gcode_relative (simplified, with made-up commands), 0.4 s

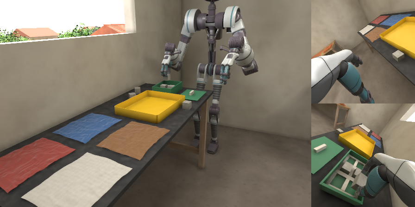R 467 -236 140, 0 0 -100, 100 4 0, 45, tips 22 26 153, 30 92 154, 5 91 155. L 723 350 214, 0 0 -100, -100 0 0, 119, tips 21 13 152, 30 -130 154, 6 -130 154. Base. Camera 2142 700 565, -79 -50 -35, -53 85 -3

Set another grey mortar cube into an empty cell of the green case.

T1 G91 G1 X-0.6 Y5.1 Z-41.5 A-0.3 B0.1 C1.0 S30.7
